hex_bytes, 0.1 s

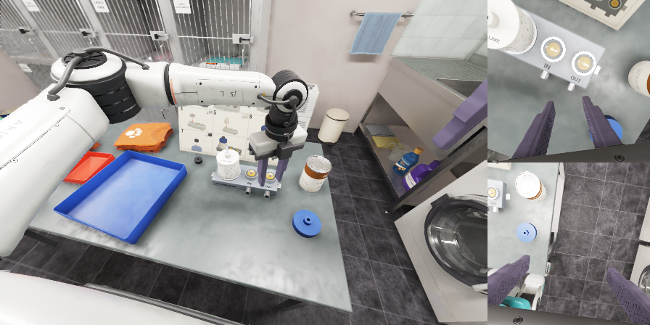R 371 148 182, 0 100 0, 98 0 -21, 128. L 79 381 308, -1 100 0, 94 0 35, 46. Base. Camera 504, 0 71 70, 100 0 0

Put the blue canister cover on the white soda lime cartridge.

8008008008008008000006EC8AA8647F78027DCA33800800800
